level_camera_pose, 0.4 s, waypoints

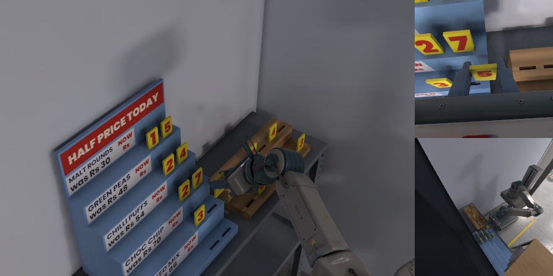R 34 952 951, -61 65 45, 59 0 80, 35. Camera 1121, 0 65 76, 100 0 0
R508738488439565545559500580035

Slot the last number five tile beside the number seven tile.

R503738482439565545559500581000
